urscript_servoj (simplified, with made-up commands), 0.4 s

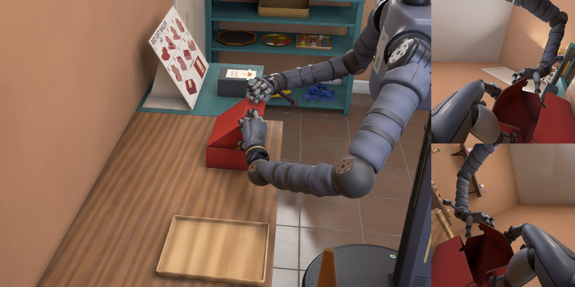R joints 11 38 -31 92 -31 51 43, 486 -88 930, 53 77 -35, -24 53 81, 70, tips 14 4 124, 23 90 126, 6 89 125, -10 40 66, -21 39 59. L joints 36 50 -71 92 10 46 13, 488 73 930, 52 -78 -35, 25 53 -81, 72, tips 15 -3 124, 24 -90 125, 6 -90 125, -10 -40 66, -21 -39 59. Torso joints 729. Base. Camera 361 1552 1763, 13 -85 -51, -99 -15 0
right: servoj([0.1894, 0.6614, -0.5335, 1.6142, -0.5324, 0.8895, 0.7421])
right: rq_move(68)
right: set_thumb([0.014, 0.004, 0.124])
right: set_index([0.023, 0.090, 0.126])
right: set_middle([0.006, 0.089, 0.125])
right: set_ring([-0.010, 0.040, 0.066])
right: set_little([-0.021, 0.039, 0.059])
left: servoj([0.6217, 0.8746, -1.2347, 1.6051, 0.1707, 0.8003, 0.2322])
left: rq_move(63)
left: set_thumb([0.015, -0.003, 0.124])
left: set_index([0.024, -0.090, 0.125])
left: set_middle([0.006, -0.090, 0.125])
left: set_ring([-0.010, -0.040, 0.066])
left: set_little([-0.021, -0.039, 0.059])
set_torso([0.729])
set_base([0.000, 0.000, 0.0000])

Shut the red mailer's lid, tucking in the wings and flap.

right: servoj([0.1577, 0.7216, -0.5680, 1.7191, -0.5918, 0.7386, 0.7878])
right: rq_move(70)
right: set_thumb([0.015, 0.005, 0.124])
right: set_index([0.024, 0.089, 0.126])
right: set_little([-0.021, 0.039, 0.058])
left: servoj([0.5994, 0.9210, -1.2402, 1.7142, 0.1677, 0.6369, 0.2106])
left: rq_move(66)
left: set_thumb([0.015, -0.004, 0.124])
left: set_ring([-0.010, -0.041, 0.065])
